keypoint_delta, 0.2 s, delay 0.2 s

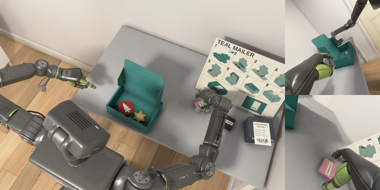R 329 1302 658, 5 100 1, -31 1 95, 88, tips 15 -5 124, 24 98 125, 6 98 125, -10 41 66, -21 39 59. L -272 1219 707, 47 88 -5, -88 47 6, 0, tips 33 -78 95, 29 -110 122, 5 -40 64, -10 -38 59, -22 -37 55. Base. Camera 2136, 1 88 48, 100 -1 0

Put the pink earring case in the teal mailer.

R499518500502501495500501504t500500500i500500500r500500499l500500500 L500500500t500500501i499500500m500500500r500500500l500500500 B500500500
